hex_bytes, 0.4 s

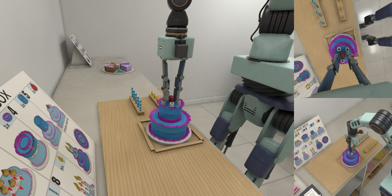R 87 218 535, 0 100 1, 96 0 29, 26. Base. Camera 383, 1 40 91, 100 -2 0

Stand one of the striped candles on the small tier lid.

88C7C4678800800800D02800800800
